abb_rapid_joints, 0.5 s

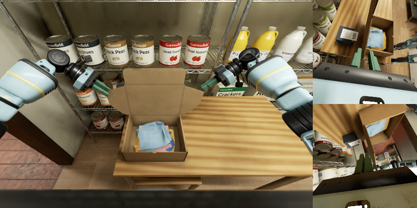R joints 84 33 -58 47 -65 92 106, 589 -234 1089, -7 77 -64, -99 -1 10, 3. L joints 80 43 -59 68 112 -84 -68, 557 238 1085, 0 -70 -71, -100 0 0, 21. Torso joints 512. Base. Head 0 44. Camera 103 0 1441, 72 0 -69, 0 -100 0
T_ROB_R: MoveAbsJ [83.8,33.1,-58.0,47.0,-65.2,92.5,105.9], vmax, fine, tool0;
T_ROB_R: g_MoveTo 3.4;
T_ROB_L: MoveAbsJ [80.3,43.0,-59.3,68.2,112.4,-84.5,-68.3], vmax, fine, tool0;
T_ROB_L: g_MoveTo 21.1;
Set_torso [511.6];
Set_base [0.0,0.0,0.0];
Set_head [0.1,44.0];

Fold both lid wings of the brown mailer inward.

T_ROB_R: MoveAbsJ [80.9,34.0,-58.1,52.9,-65.3,88.7,108.4], vmax, fine, tool0;
T_ROB_R: g_MoveTo 6.7;
T_ROB_L: MoveAbsJ [79.0,41.9,-59.6,69.1,111.4,-82.4,-67.7], vmax, fine, tool0;
T_ROB_L: g_MoveTo 0.2;
Set_base [-0.1,0.1,0.0];
Set_head [0.1,43.9];
